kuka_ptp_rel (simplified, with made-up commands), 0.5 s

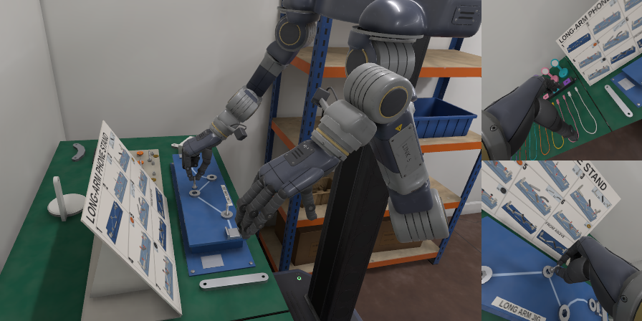R joints 42 30 -102 111 -8 -85 64, 409 -35 108, 9 0 -100, 100 3 9, 0, tips 16 39 124, 16 56 126, 6 44 68, -10 41 61, -22 40 55. L joints 95 40 -47 124 58 -106 -8, 338 398 279, 0 0 -100, -100 0 0, 96, tips 15 12 123, 21 -106 124, 4 -106 125, -13 -107 122, -28 -104 102. Torso joints 659. Base. Camera 528 809 613, -25 -85 -47, -97 25 6

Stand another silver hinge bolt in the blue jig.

R: PTP_REL {A1 1.41, A2 -0.37, A3 -2.13, A4 -1.37, A5 -0.91, A6 1.87, A7 0.95}
L: PTP_REL {A1 0.03, A2 -0.08, A3 -0.06, A4 0.00, A5 -0.08, A6 0.04, A7 -0.06}
